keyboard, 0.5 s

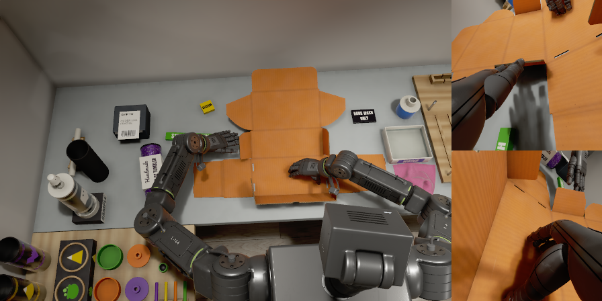R 215 1320 496, -1 100 2, -95 -1 32, 81, tips 13 -10 103, 18 89 104, 3 90 105, -11 91 102, -23 87 86. L -81 1297 589, 3 100 5, -88 5 -47, 25, tips 46 -87 62, 21 -120 81, 4 -129 86, -15 -122 82, -34 -103 72. Base. Camera 2113, -4 91 42, 100 5 0

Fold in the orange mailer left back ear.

L> d47 r2 w4 k3 e3 j6 x1 index 2 -1 0
